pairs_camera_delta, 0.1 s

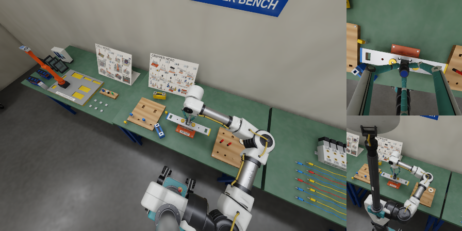R 109 33 907, 0 47 88, 73 60 -32, 29, tips 0 -20 200, 18 10 200, -18 10 200. Base. Camera 973, 0 -47 -88

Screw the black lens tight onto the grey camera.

position x=+0 y=+0 z=+0 rotation rx=+0.0 ry=-0.1 rz=-0.1 grip=-16 thumb thumb_x=+0 thumb_y=+7 thumb_z=-2 index index_x=-6 index_y=-4 index_z=-2 middle middle_x=+7 middle_y=-4 middle_z=-2
